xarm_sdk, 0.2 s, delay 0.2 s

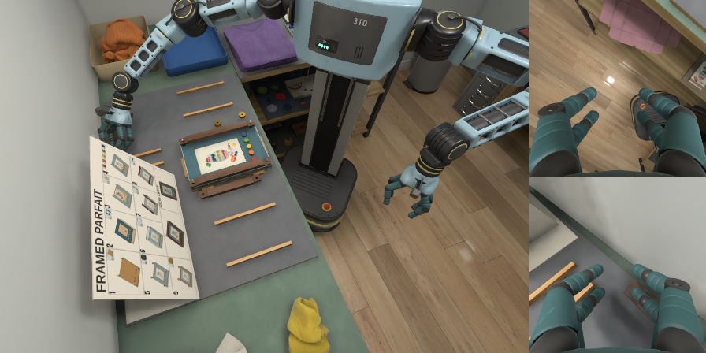R 552 -623 832, 74 5 -67, 0 -100 -8, 37, tips 19 -27 131, 19 27 131, -19 27 131, -19 -26 131. L 403 312 905, 24 -4 -97, -17 -99 0, 55, tips 19 35 131, 19 -35 131, -19 -35 131, -19 35 131. Base. Camera 908 134 1636, -49 -24 -84, -43 90 -1
right.set_servo_cartesian([551.9, -623.1, 831.5, -172.9, -47.7, -5.5])
right.set_gripper_position(281)
right.move_thumb(18.9, -26.6, 131.2)
right.move_index(18.6, 26.6, 131.0)
right.move_middle(-18.6, 27.2, 131.3)
right.move_ring(-18.6, -26.4, 131.3)
left.set_servo_cartesian([402.7, 312.4, 904.7, 180.0, -14.1, -9.5])
left.set_gripper_position(416)
left.move_thumb(18.6, 35.5, 130.7)
left.move_index(18.6, -35.4, 131.0)
left.move_middle(-18.6, -35.4, 131.0)
left.move_ring(-18.6, 35.5, 130.8)
base.move(0.0, 0.0, 0.0)

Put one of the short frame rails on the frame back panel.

right.set_servo_cartesian([547.2, -615.5, 829.9, -173.0, -47.7, -5.5])
right.set_gripper_position(280)
right.move_index(18.6, 26.4, 131.0)
right.move_middle(-18.6, 27.0, 131.3)
right.move_ring(-18.6, -26.2, 131.3)
left.set_gripper_position(421)
left.move_thumb(18.6, 35.7, 130.8)
left.move_index(18.6, -35.8, 131.0)
left.move_middle(-18.6, -35.8, 131.0)
left.move_ring(-18.6, 35.9, 130.9)
